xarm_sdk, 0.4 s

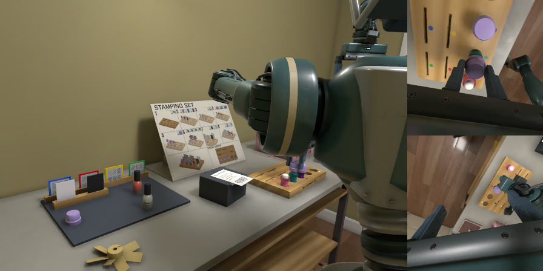R 411 -69 379, 0 0 -100, 0 100 0, 110. L 481 64 93, 1 0 -100, -64 -77 0, 35. Base. Camera -482 317 414, 97 8 -24, 9 -99 5
right.set_servo_cartesian([410.9, -68.6, 378.7, 180.0, 0.0, -180.0])
right.set_gripper_position(850)
left.set_servo_cartesian([481.0, 63.9, 93.1, -179.8, -0.4, -39.6])
left.set_gripper_position(272)
base.move(0.0, 0.0, 0.0)

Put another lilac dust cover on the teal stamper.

right.set_servo_cartesian([410.7, -68.4, 378.6, 180.0, 0.0, -180.0])
left.set_servo_cartesian([481.4, 64.1, 82.4, -179.8, -0.4, -39.6])
left.set_gripper_position(251)
